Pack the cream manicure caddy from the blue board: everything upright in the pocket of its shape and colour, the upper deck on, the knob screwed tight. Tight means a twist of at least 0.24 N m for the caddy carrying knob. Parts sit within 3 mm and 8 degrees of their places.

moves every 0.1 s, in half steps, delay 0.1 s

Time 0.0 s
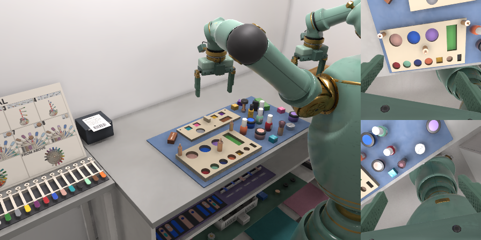C531 R621626530500600500596500529110e689562552 L529626498501600501596499529110e537558427

hold
B500502501
B499506504
L499500498 B497511508
B496516513
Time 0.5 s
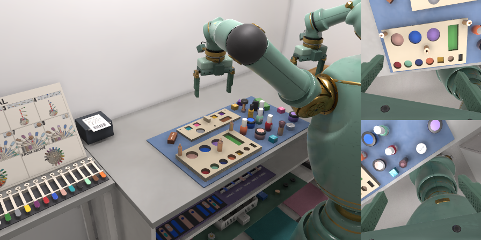C531 R619626529500600500595500530110e688562551 L527626497501600501595499530110e537558426

R499498496 B494522517
B493528520
B492532524
B491536527
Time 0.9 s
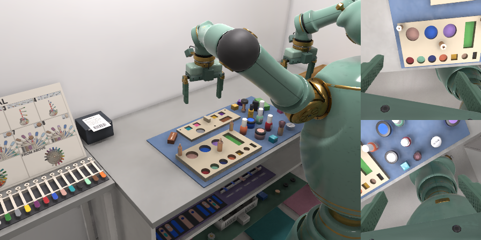C531 R606625521500600500594500535110e675562548 L516626484501600501594499535110e530558415

B490540530
B489543532
B488545534
B487547535
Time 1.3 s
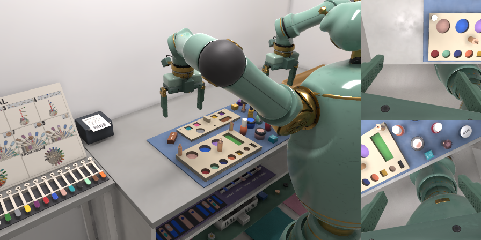C531 R585626507500600500590500543110e653562540 L498626462501600501590499543110e519558396

B487548535
B488548535
B488547535
B488546535
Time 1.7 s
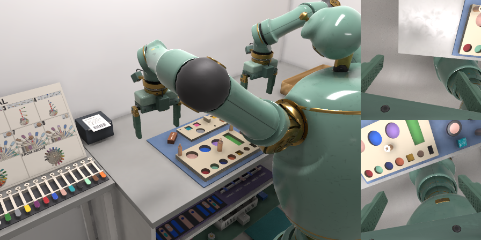C531 R562625488500600500585500552110e626562528 L481626434501600501585499552110e508558371

B488544533
B489542531
B490538528
B492534525
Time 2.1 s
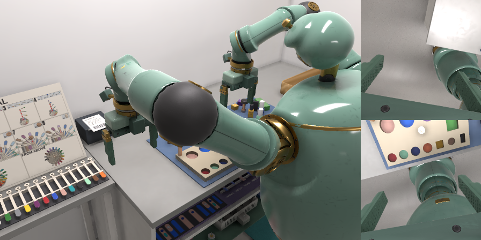C531 R543625468500600500580500560110e602562514 L467626407501600501580499560110e501558346

B493530522
B494525519
B495519515
B497514510
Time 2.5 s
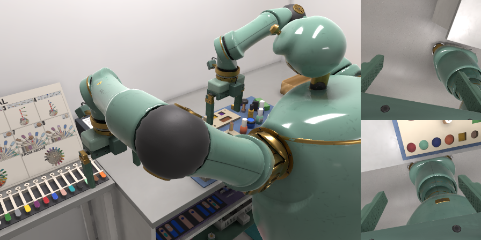C531 R532626456500600500576500565110e587562504 L460626391501600501576499565110e497558329

B498508506
hold
hold
hold
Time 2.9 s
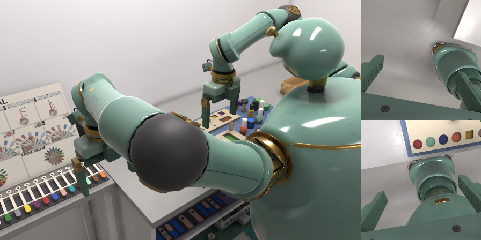C531 R529626451500600500575500566110e582562500 L458626385501600501575499566110e496558324

hold
hold
R500502500 L500502500
R501516502e502498493 L501514502e508498512
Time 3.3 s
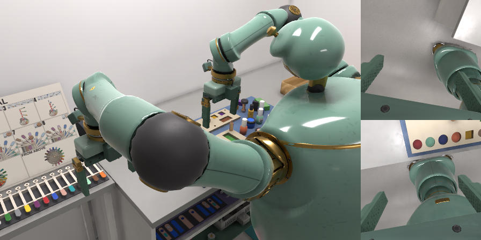C531 R529625452500600500575500566110e582562500 L458626385500600501575499566110e496558324

R499534502e502506491 L501534502e515504521
R499546502e498518494 L501546502499500498500e515518521
R500546500e498524499 L498546501e512526517
R501540498e498524499 L499540498e514528512
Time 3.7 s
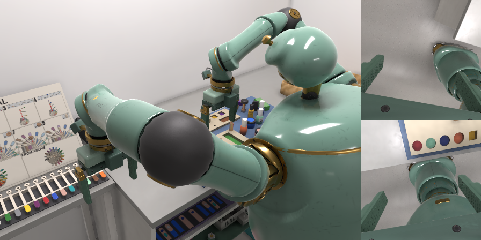C531 R529633452500600500575500566110e582564499 L458634386501600500575499566110e498560327

R503526497e501518496 L503526497501500502500e519524509
Re505504494 L505510496e516510504
hold
hold
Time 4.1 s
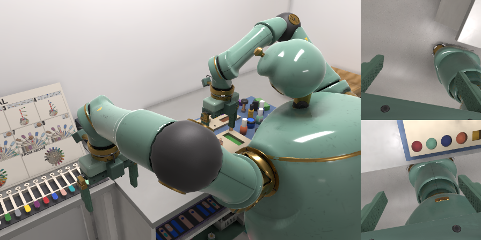C531 R529638452500600500575500566110e582567498 L458638385500600501575499566110e501565329

hold
hold
R507492510
R516486524
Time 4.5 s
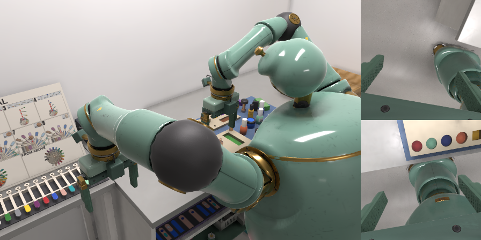C531 R529638452500600500575500566110e582567498 L458638385500600501575499566110e501564329

R528492550
R537506574500500500460
R544516589500500500460
R547520592499500498460
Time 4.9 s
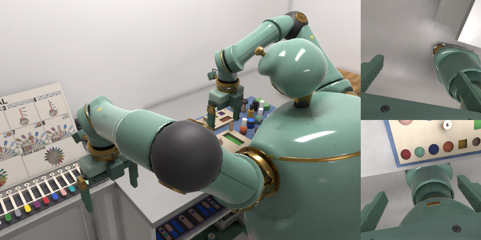C531 R534637462500600500575500566109e590568505 L458638385501600501575499566110e501564329

R547524592499500498462
R547526592
R547528594
R547530592
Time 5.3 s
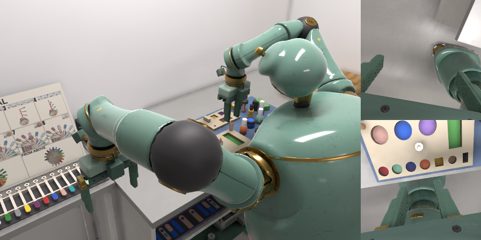C531 R543642481500600499575501566039e605575518 L458638385501600501575499566110e501564329

R547532592
R547532592
R547534592
R546536590
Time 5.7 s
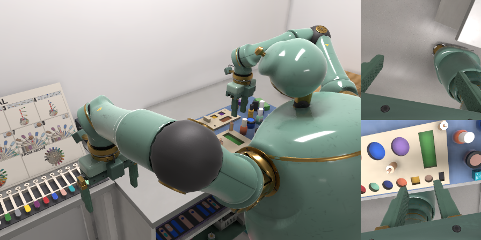C531 R554649503500600499575501566039e621584526 L458638385501600501575499566110e501564329

R544540589
R543542587
R537542574
R528540558
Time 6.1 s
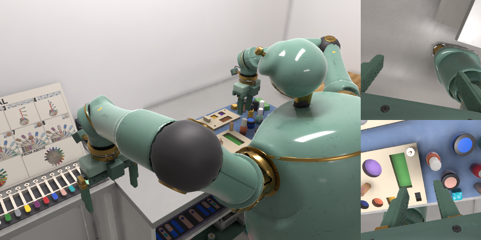C531 R563658521500600499575501566039e634595529 L458638385500600501575499566110e501564329

R516538533
R506534513
R501520502
hold
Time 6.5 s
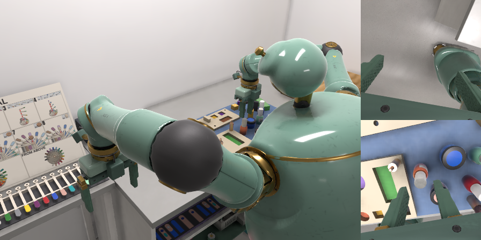C531 R566666527500600499575500566039e638601530 L458638385500600501575499566110e501564329

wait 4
R499498498
hold
hold
hold
R501510498
R501524498
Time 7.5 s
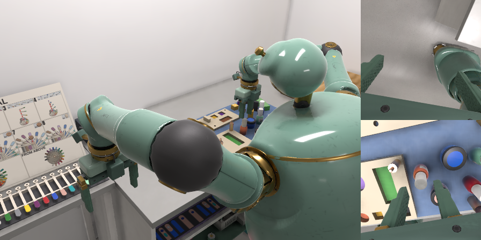C531 R566666527500600499575500566039e638601530 L458638385500600501575499566110e501564329

R501538498
R500544500
R500540500
R502528499
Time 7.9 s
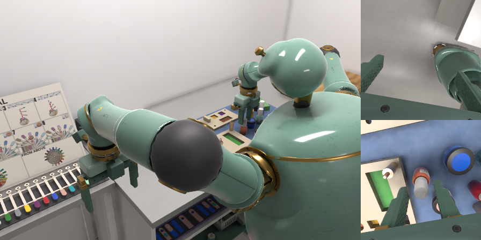C531 R566674527501600499575500566039e637604531 L458638385500600501575499566110e501564329

R502514499
hold
hold
R500498500500500500461
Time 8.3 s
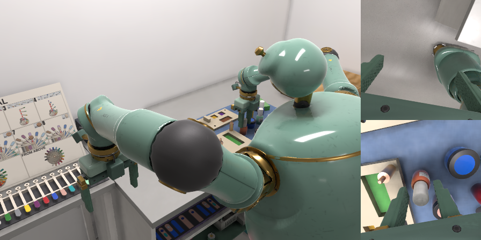C531 R566677527500600499575500566039e637606531 L458638385500600501575499566110e501564329

hold
hold
hold
R500496500
R499480498
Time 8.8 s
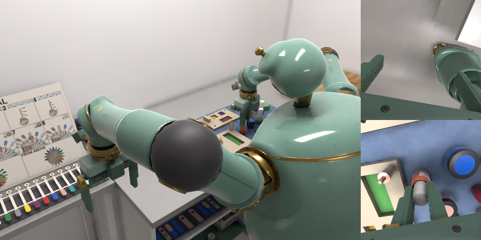C531 R566677527500600499575500566020e637606531 L458638385500600501575499566110e501564329

R498462492
R489446470
R477440444
R468448424
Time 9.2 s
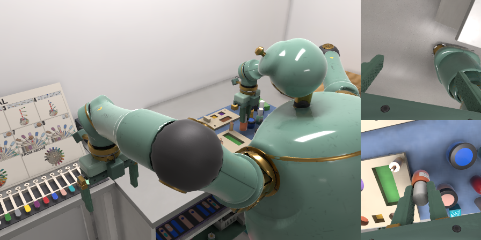C531 R565670524500600499575500566020e636603531 L458638385500600501575499566110e501564329

R464460410
R463472405
R462482403
R460490401
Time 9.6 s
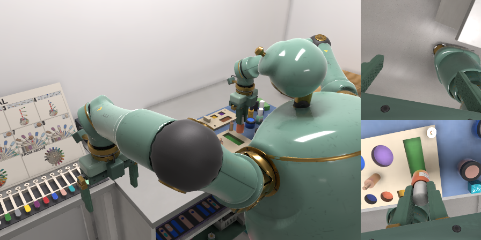C531 R558661507501600500575500566020e625594529 L458638385500600501575499566110e501564329

R460498401
R464508409
R470518423
R481528451
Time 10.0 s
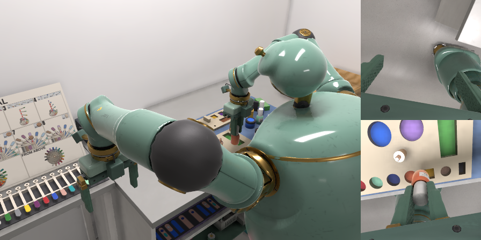C531 R549661485501600500575499566020e608587526 L458638385500600501575499566110e501564329

R489536476
R496536493
R499528498500500500500
R502516499
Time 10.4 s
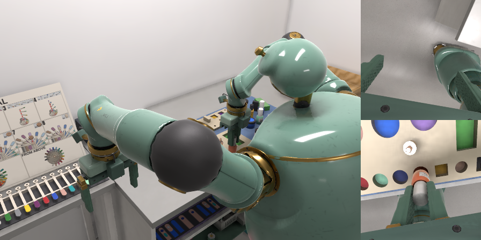C531 R547668480501600499575500566020e600590525 L458638385500600501575499566110e501564329

hold
hold
hold
R500504500
R500512500
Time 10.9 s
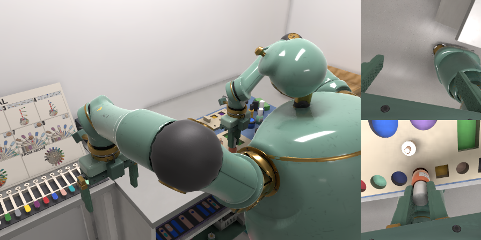C531 R547670480501600499575500566020e599591525 L458638385500600501575499566110e501564329

R500514500
R502512499
R502512499
R500514500
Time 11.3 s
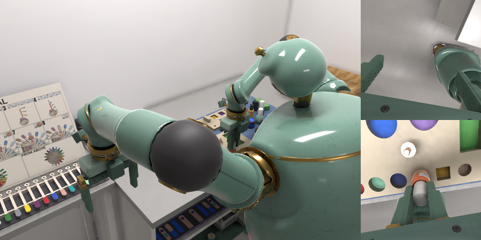C531 R547672480501600499575500566020e598592525 L458638385500600501575499566110e501564329

R500514500
R500512500
hold
hold
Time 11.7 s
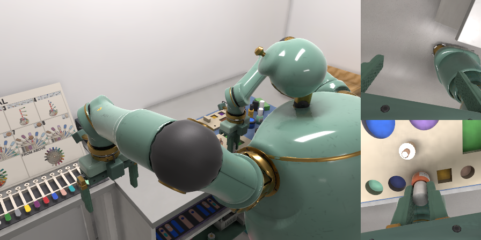C531 R547676480501600499575500566020e597594526 L458638385500600501575499566110e501564329

R502500499500500500510
hold
hold
R499500498
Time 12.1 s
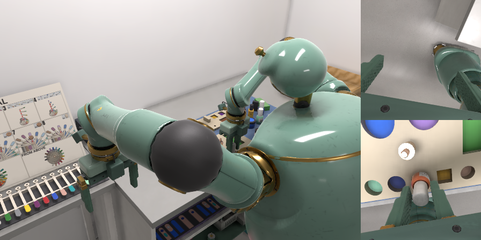C531 R547676480501600499575500566030e598595526 L458638385500600501575499566110e501564329

R499498498
R500482500
R502466499
R502456501
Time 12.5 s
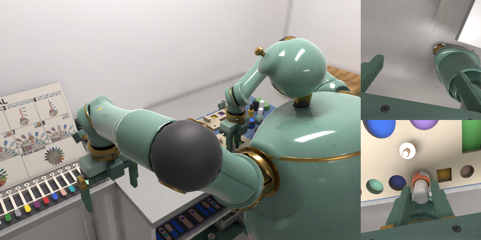C531 R547673480501600499575500566030e598594525 L458638385500600501575499566110e501564329

R507454508
R522458531
R537468554500500500509
R553476570
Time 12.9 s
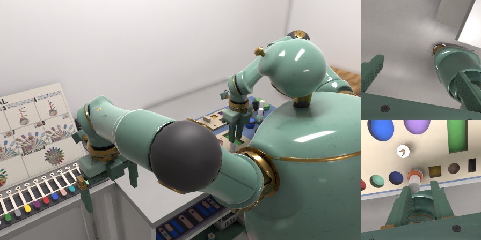C531 R550665485501600499575500566030e604588525 L458638385501600501575499566110e501564329

R562480579
R565486583
R567490584
R571492581502500499500
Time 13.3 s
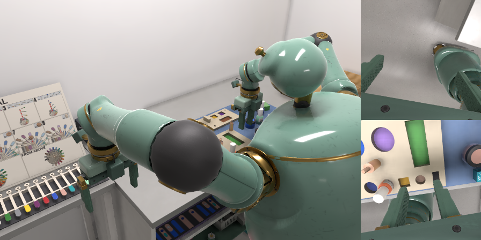C531 R561661499500600499575501566039e625591529 L458638385501600501575499566110e501564329

R573494580
R574496580
R576500579
R578504577
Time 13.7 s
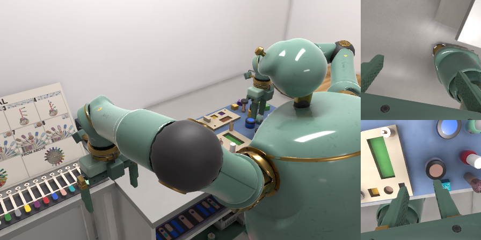C531 R577660518500600499575501566039e647598527 L458638385501600501575499566110e501564329

R576508571
R567516561
R554522548
R532530528
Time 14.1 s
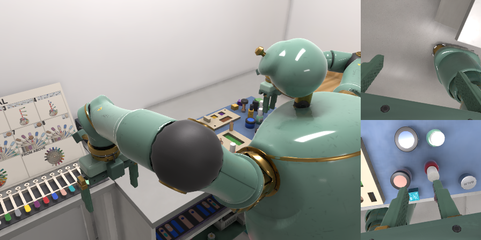C531 R591662532500600499575501566039e662607522 L458638385500600501575499566110e501564329

R512530511502500499500
R502520501
hold
hold
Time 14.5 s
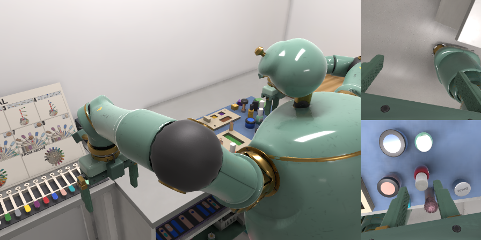C531 R594667535500600500575500566039e665611520 L458638385500600501575499566110e501564329

hold
R501510502
R502522501
R502534499
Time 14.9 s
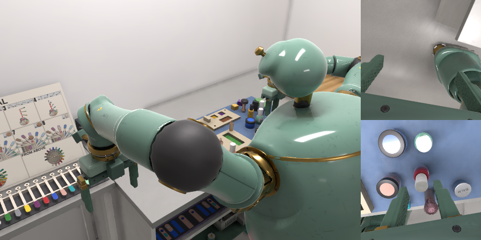C531 R594668535500600500575500566039e665611520 L458638385500600501575499566110e501564329

R502538499
R500534500
R500524500
R500512500
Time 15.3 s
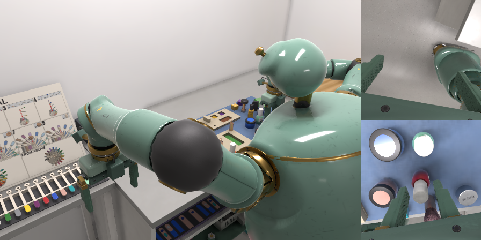C531 R594675535500600500575500566039e665613521 L458638385500600501575499566110e501564329

R501504498
hold
R502500499500500500461
hold
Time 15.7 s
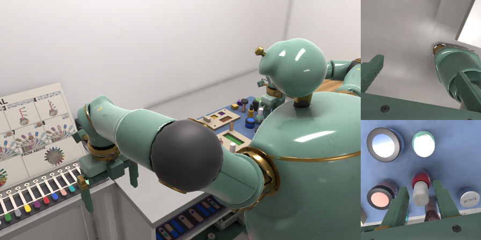C531 R594677535500600500575500566039e665614521 L458638385500600501575499566110e501564329

hold
hold
R500496500
R500480500
R497462497
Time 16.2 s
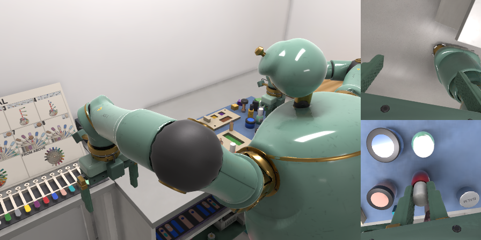C531 R595676535500600500575500566020e665614521 L458638385500600501575499566110e501564329

R485444484
R470432469
R452436452
R437448438e444444521
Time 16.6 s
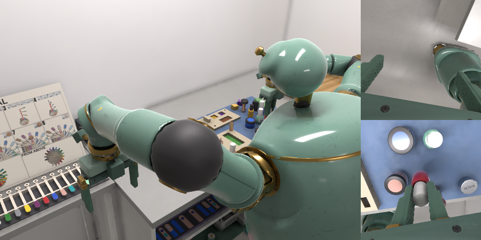C531 R590664531500600501575500566020e663610521 L458638385500600501575499566110e501564329

R430462427
R427470424
R427476424
R425480425
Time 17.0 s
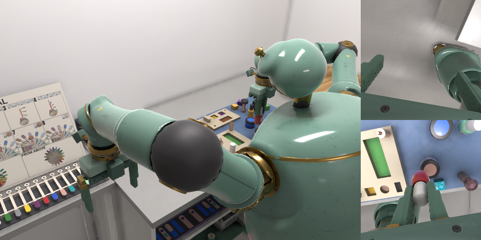C531 R576657516501600501575499566020e649598526 L458638385500600501575499566110e501564329

R424486423
R424490421
R424492421
R422494423
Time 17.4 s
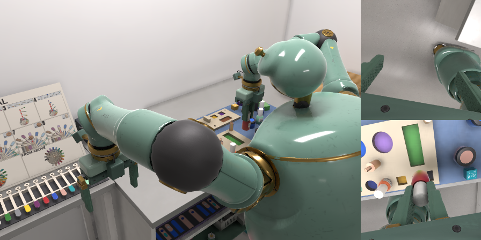C531 R560654499501600501575499566020e628588527 L458638385500600501575499566110e501564329

R422498423
R424502421
R424506421
R422508423
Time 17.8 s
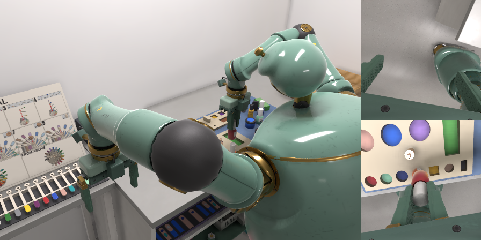C531 R546654485501600500575499566020e606582522 L458638385500600501575499566110e501564329

R422512423
R425518425
R430530429
R437540438
